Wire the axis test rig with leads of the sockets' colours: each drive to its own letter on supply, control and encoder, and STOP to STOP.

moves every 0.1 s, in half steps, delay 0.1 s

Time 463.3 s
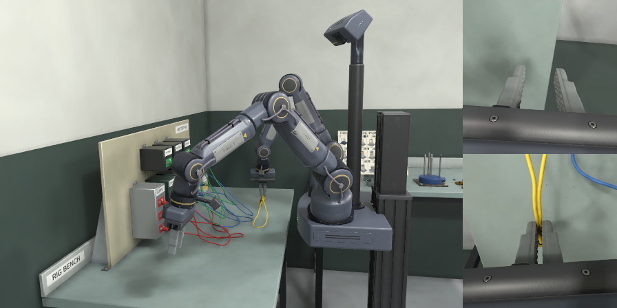C509 R532625700500598520400500500006e563496675 L460605496480598504480500402034e529513535

R479516593500470500500
R476522591501470502500
R476536583501472502500
R478548572500478500500
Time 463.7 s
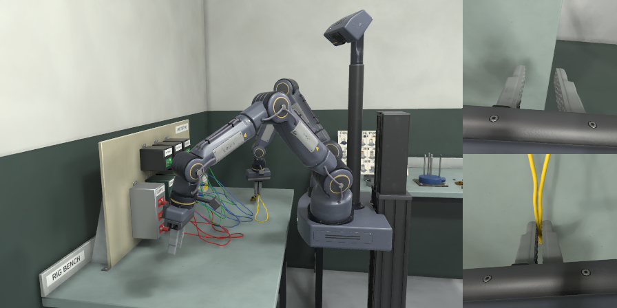C509 R527630719496598520402500478006e559502691 L460605496480598504480500402034e529513535

R482554556500484500500
R485552540501488502500
R493530519501492502500
hold
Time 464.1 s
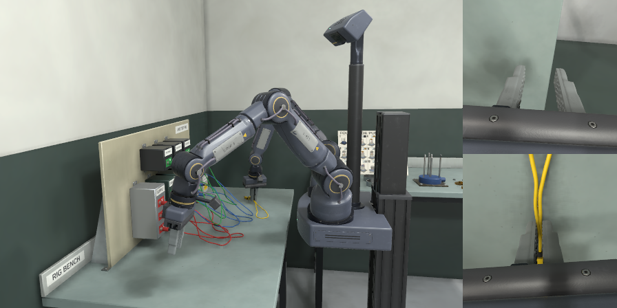C509 R524640728494598520405500469006e554510698 L460605496480598504480500402034e529513535

R504500499500500500500
hold
R502500499
R502498499500500500516
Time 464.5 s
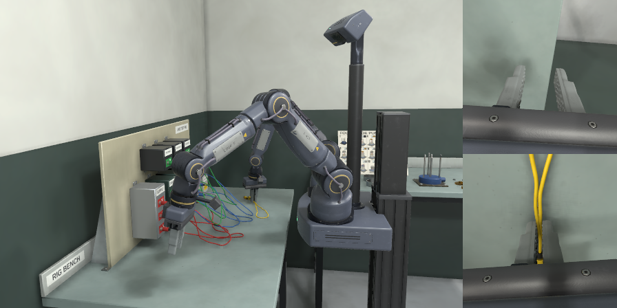C509 R524640728494598520405500469006e553511699 L460605496480598504480500402034e529513535

hold
hold
hold
hold
